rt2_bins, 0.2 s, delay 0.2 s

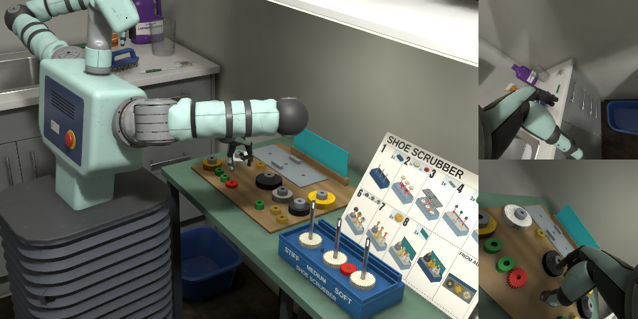R 412 -134 92, -1 -7 -100, 100 -9 0, 30, tips 13 10 104, 13 68 105, 5 37 62. L 380 451 342, 0 0 -100, -76 -65 0, 81, tips 13 10 103, 18 -89 104, 3 -90 105. Base. Camera -543 -1285 862, 57 69 -45, 78 -63 2

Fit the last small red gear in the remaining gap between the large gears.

0 127 132 121 128 128 128 161 128 128 128 128 128 128 128 128 128 128 128 128 128 128 128 0 128 128 128 128 128 128 128 128 128 128 128 128
